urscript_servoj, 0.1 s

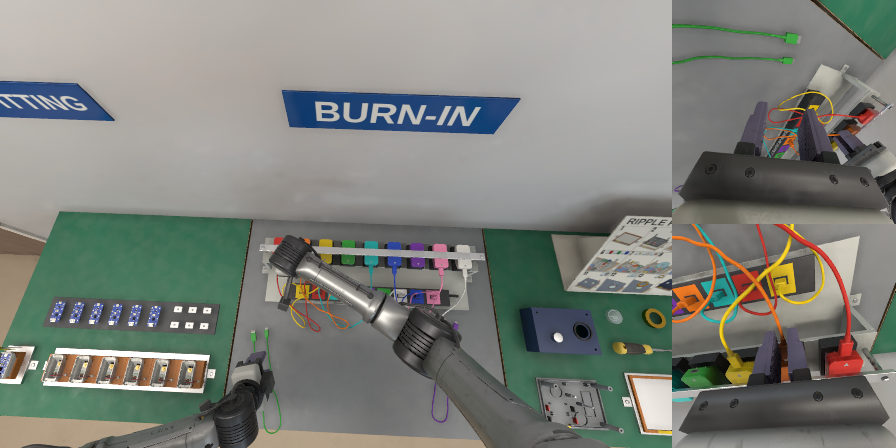R joints 24 -5 -61 73 18 -90 62, 386 99 143, 1 -1 -100, 5 100 -1, 11. L joints -12 47 -70 126 -24 -74 4, 150 188 154, 45 1 -89, 87 19 45, 38. Torso joints 619. Base. Head 0 69. Camera 216 0 942, 36 0 -93, 0 -100 0
servoj([0.4265, -0.0934, -1.0567, 1.2701, 0.3077, -1.5729, 1.0739]) # right
rq_move(224) # right
servoj([-0.2100, 0.8195, -1.2175, 2.2067, -0.4269, -1.2917, 0.0639]) # left
rq_move(152) # left
set_torso([0.619])
set_base([0.000, 0.000, 0.0000])
set_head([-0.0012, 1.1989])

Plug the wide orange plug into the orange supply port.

servoj([0.4467, -0.1032, -1.0458, 1.2358, 0.3145, -1.5596, 1.0575]) # right
rq_move(254) # right
servoj([-0.2064, 0.8196, -1.2156, 2.2070, -0.4233, -1.2915, 0.0618]) # left
set_base([0.000, 0.000, -0.0001])
